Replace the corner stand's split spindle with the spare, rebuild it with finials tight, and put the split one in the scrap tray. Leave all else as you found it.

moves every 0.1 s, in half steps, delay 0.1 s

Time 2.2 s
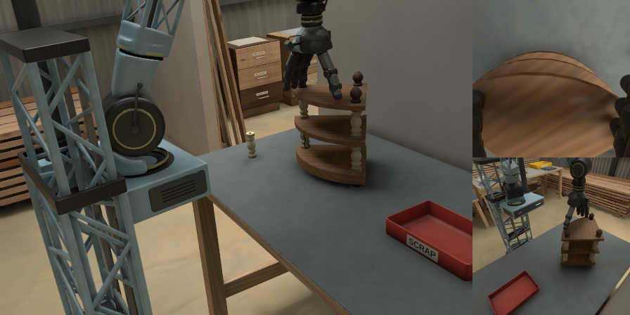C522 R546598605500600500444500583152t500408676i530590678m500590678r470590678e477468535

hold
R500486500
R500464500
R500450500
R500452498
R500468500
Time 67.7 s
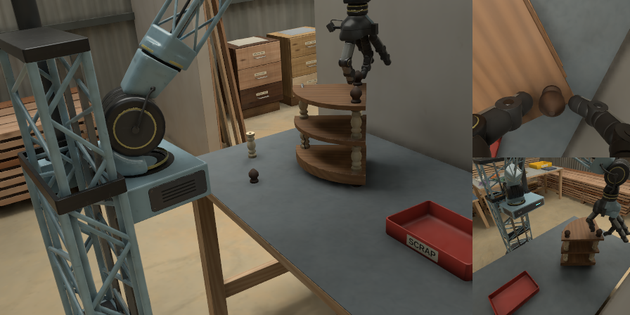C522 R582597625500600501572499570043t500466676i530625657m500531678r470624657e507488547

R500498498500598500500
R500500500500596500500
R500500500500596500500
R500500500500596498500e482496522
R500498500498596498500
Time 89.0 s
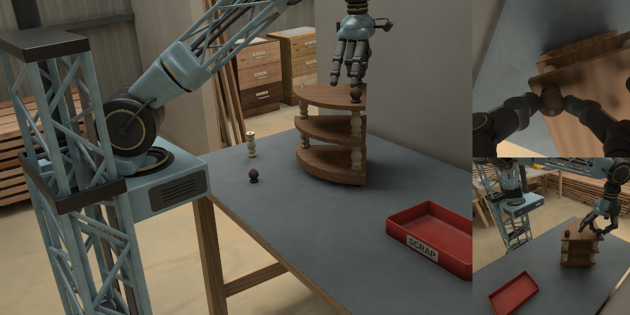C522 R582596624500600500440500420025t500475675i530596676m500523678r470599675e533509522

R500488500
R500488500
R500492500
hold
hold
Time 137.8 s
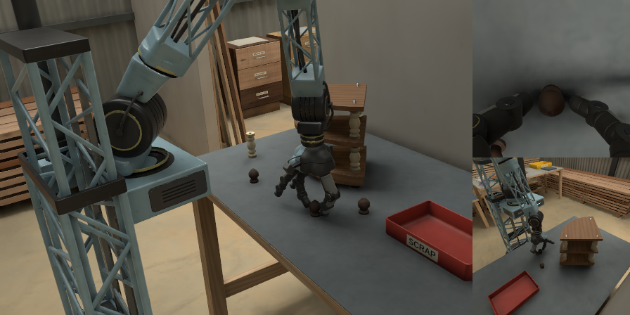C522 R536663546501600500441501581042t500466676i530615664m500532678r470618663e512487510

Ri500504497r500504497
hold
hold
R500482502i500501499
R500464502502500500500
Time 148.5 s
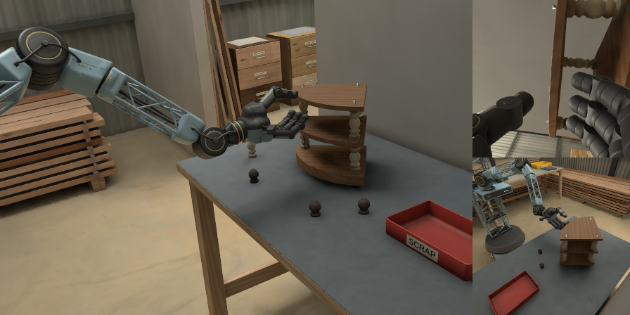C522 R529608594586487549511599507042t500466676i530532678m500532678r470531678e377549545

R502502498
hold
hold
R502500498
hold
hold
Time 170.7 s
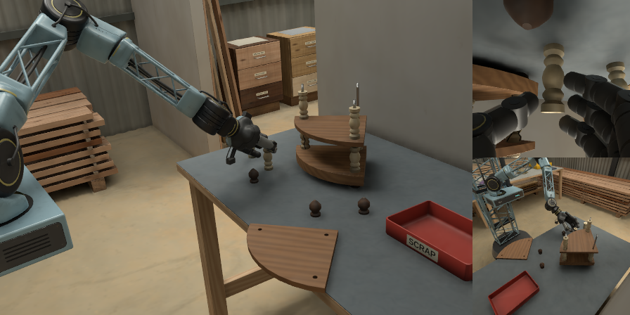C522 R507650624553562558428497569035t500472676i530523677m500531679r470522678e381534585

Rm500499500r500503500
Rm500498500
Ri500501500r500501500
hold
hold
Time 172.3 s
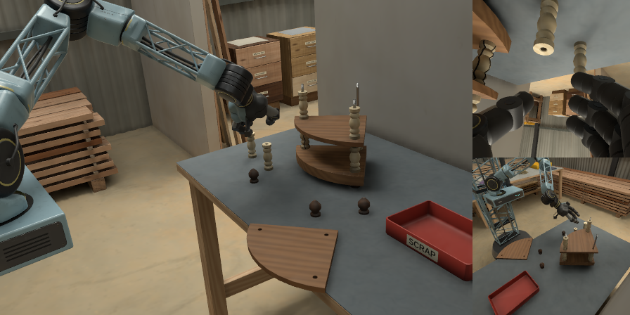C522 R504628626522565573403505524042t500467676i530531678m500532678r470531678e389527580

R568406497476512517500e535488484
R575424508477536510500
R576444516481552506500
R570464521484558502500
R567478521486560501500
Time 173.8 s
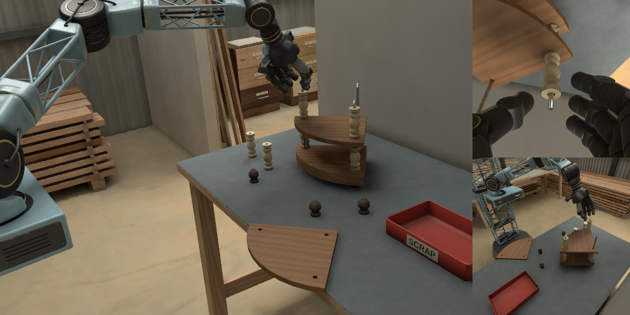C522 R536601630537586535432499574042t500467676i530531678m500532678r470531678e397536583

R511524511
R516538515
R518538514
R513534513e513532507
R511526509e507526505
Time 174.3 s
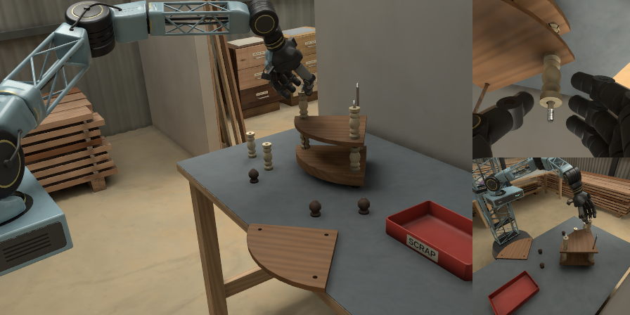C522 R539607632537586535432499574042t500467676i530531678m500532678r470531678e400541584

R505514506e504516504
Re502502500
R500500498500502500500
Rt500502500i500499500m500498500r500498500
Rt500506500i500495500m500494500r500495500
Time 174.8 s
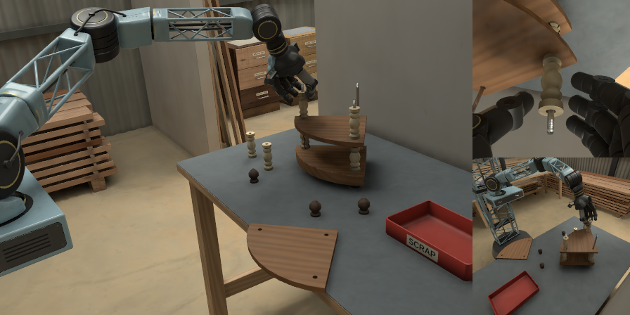C522 R540610633537586535433499574042t500467676i530531678m500532678r470531678e401544584

Rt500509500i500492500m500491500r500491500
Rt500511500i500489500m500489500r500489500
Rt500507500i500489500m500494500r500490500
Rt500501500i500495500m500499500r500495500
Rt500499499i500496500r500496500
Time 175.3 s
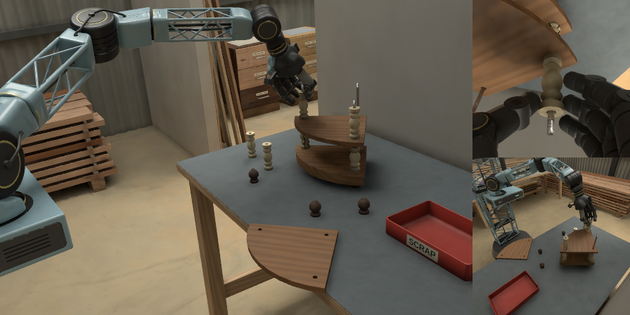C522 R540610633537586535433499574025t500475676i530523678m500523679r470522678e401544584

Rt500504499i500501500m500495499r500500499
Rt500508498i500499499m500494498r500499499
Rt500510497i500499499m500493498r500498499
hold
hold
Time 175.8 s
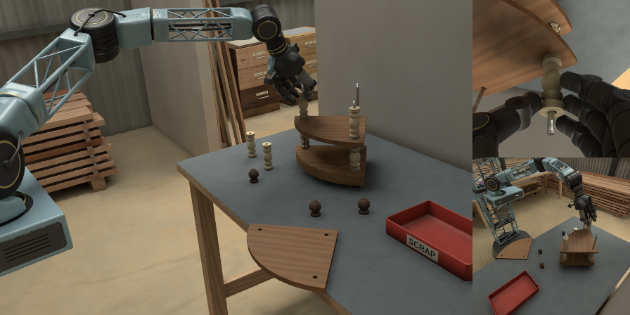C522 R540610633537586535433499574024t500477676i530518677m500524679r470517677e401544584

Ri500499500m500492498
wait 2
R500474500
R500446500
R500410500
R500392500
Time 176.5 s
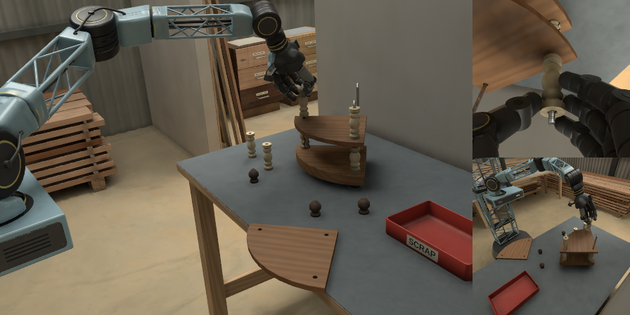C522 R540606633537586535433499574024t500477676i530517677m500524679r470516677e401542584

R500386500
R500388500
R500412500
R500438500
R500470500
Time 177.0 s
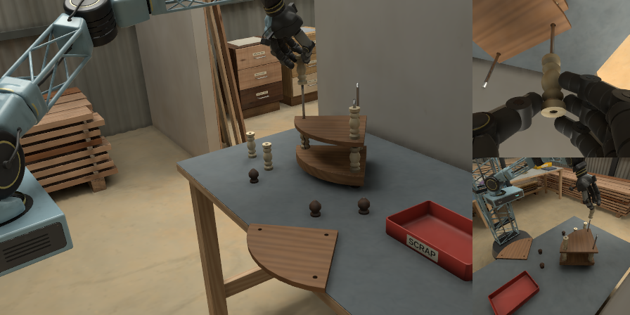C522 R540580633537586534433499574024t500478675i530517677m500525679r470516677e403532579

Rm500490497
hold
hold
hold
R487510515500492500500
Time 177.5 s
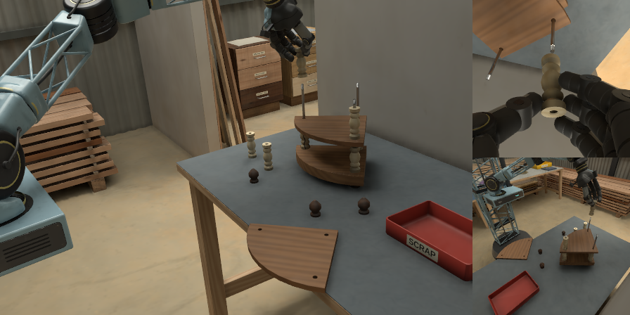C522 R540576633537586535433499574023t500478675i530517677m500525679r470516677e404530578

R471522535500486500500
R454538557502478502500
R445546568502476504500
R441558572503474506500
R441564572502476504500
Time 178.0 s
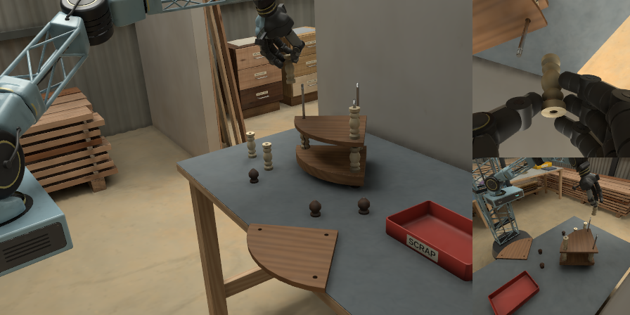C522 R531584645530586541423497563023t500478675i530517677m500525679r470516677e401532579

R441574570504482504500
R444580566505486506500t500506499
R450588559e480542524
R456592557502494504500e480550524
R455596555500498502500
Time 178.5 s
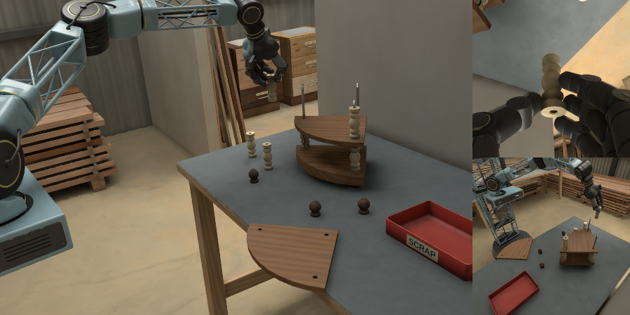C522 R517604662522586546415493553024t500478676i530517677m500525679r470516677e396539584

R461598550
R462600546500504500500
R462600546502506500500
R466602544502506498500
R474602537500504498500
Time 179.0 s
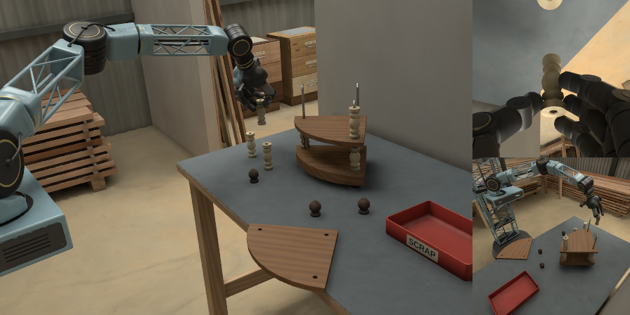C522 R508626674521586546416492554024t500478676i530517677m500525679r470516677e391552590

R482590522
R491572509500502500500
R498550500
R500534498t500504499m500492498
R500516500t500501500m500497499
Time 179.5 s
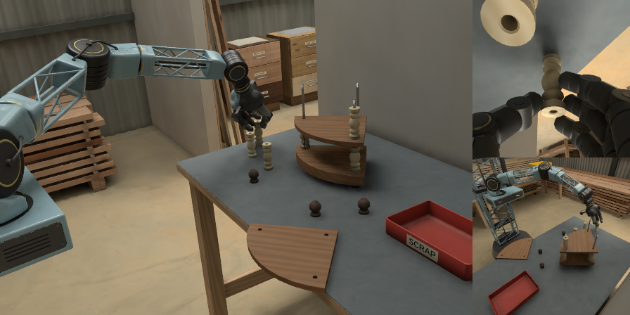C522 R504647679523586545417493556024t500478676i530517677m500525679r470516677e389564592

Rt500499500m500501500
Ri500501500r500501500
Rt500499500i500502500m500501500r500502500
Rt500499500
Rt500497500i500504500m500503500r500504500
Rt500493499i500508500m500505499r500509500
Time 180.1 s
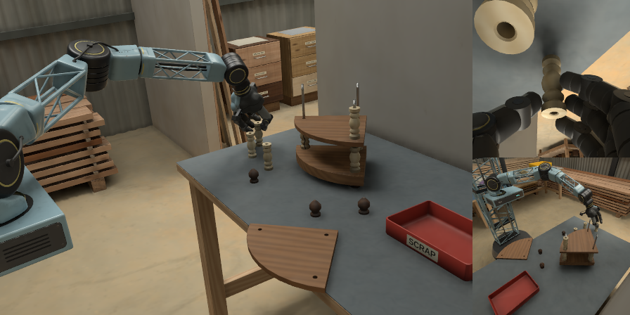C522 R504649679523586545417493556028t500476676i530518677m500527680r470517677e389565593

Rt500491500i500511501m500507499r500512501
Rt500492500i500510501m500504499r500511501
Rm500501499
hold
Ri500502500
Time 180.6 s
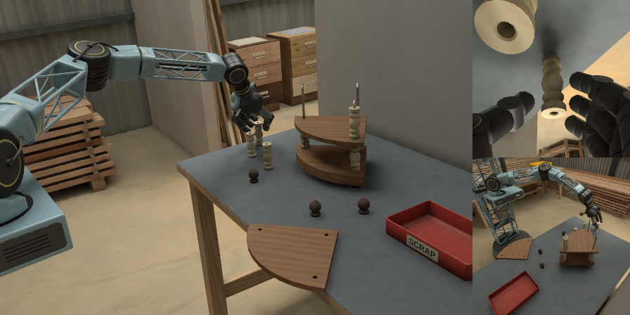C522 R504649679523586545417493556042t500467676i530531678m500532678r470531678e389565592

Rr500501500
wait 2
R497478490
R492452481
R492422465500506500500e466450497
R499410452500518502500e459448496
R518410440502536502500
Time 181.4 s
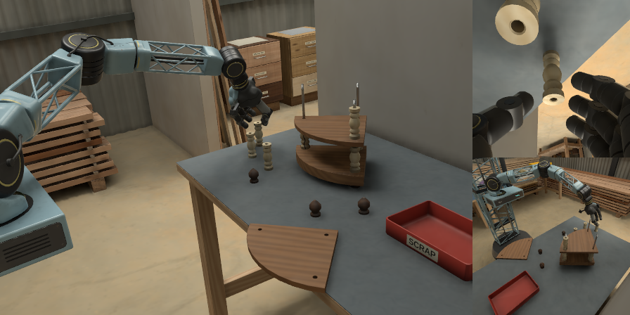C522 R503641676524586545418493557042t500466676i530532678m500532678r470531678e386559592

R535416428502554504500
R544420423502562504500
R548422423500564504500
R548424423500558502500
R550428419500550500500
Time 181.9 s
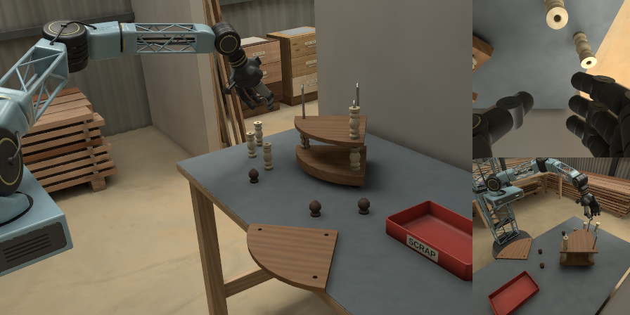C522 R510622660536586536444489582042t500466676i530532678m500532678r470531678e378550591

R550432415496534498500
R549436411492520497500
R551444406487502495500
R551450404485490493500
R552454400483478494500e528464483
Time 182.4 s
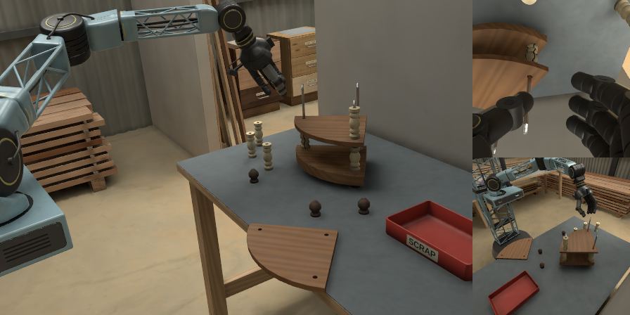C522 R523604636546587520472493596042t500466676i530532678m500532678r470531678e380545589

R556462398483470494500e534462480
R560472399485470493500
R564480399489476495500
R568492403494486499500
R573502404500492500500
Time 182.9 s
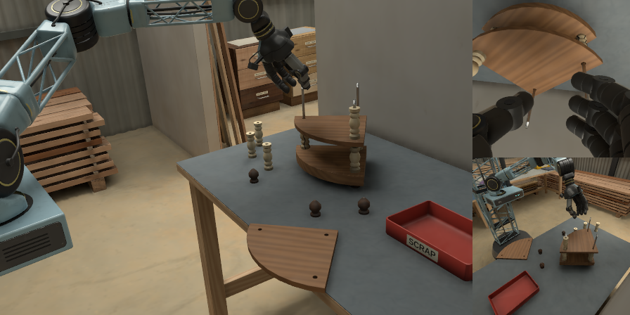C522 R535596614547586519453506588042t500466676i530532678m500532678r470531678e389535584

R577512406504500502500
R577518410506504501500
R576522416508506503500
R571522422508506503500
R556516436506506503500
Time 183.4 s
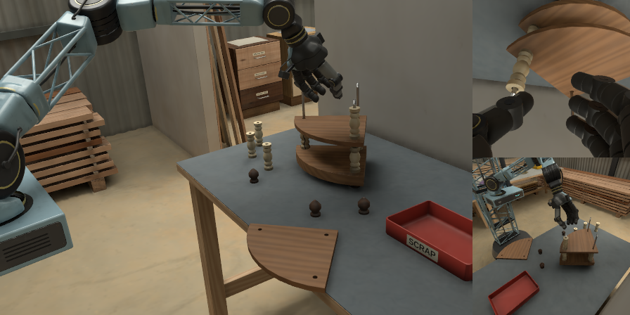C522 R556598588545586523450503587042t500466676i530532678m500532678r470531678e409531576

R540510456504504502500
R520504480
R507502491
hold
R498500500
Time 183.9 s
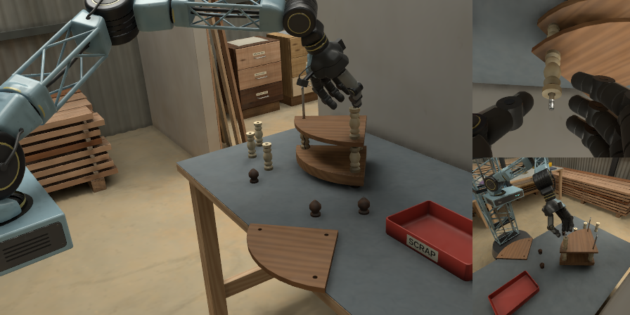C522 R564601578544586524453500588042t500466676i530532678m500532678r470531678e419532572

hold
R502506502
R509516505500502502500
R517530508
R521538510e521532504
